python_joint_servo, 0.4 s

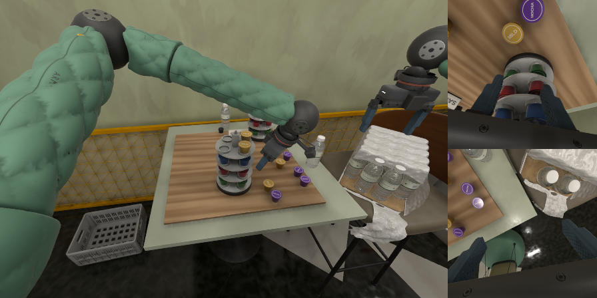R joints 101 67 -83 114 -80 104 -132, 670 -400 301, 0 0 -100, 0 -100 0, 110. L joints 112 15 -109 114 94 -88 -29, 633 -65 165, 20 30 -93, -83 56 0, 55. Torso joints 541. Base. Camera 149 7 566, 80 11 -59, 14 -99 -1
right.servo_j([1.760, 1.177, -1.449, 1.981, -1.389, 1.810, -2.312])
right.gripper.move(0.110)
left.servo_j([1.954, 0.262, -1.910, 1.991, 1.632, -1.540, -0.510])
left.gripper.move(0.055)
torso.move(0.541)
base.move(0.000, 0.000, 0.000)

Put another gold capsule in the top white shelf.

right.servo_j([1.761, 1.176, -1.449, 1.983, -1.388, 1.811, -2.309])
left.servo_j([1.903, 0.090, -2.028, 1.868, 1.585, -1.615, -0.328])
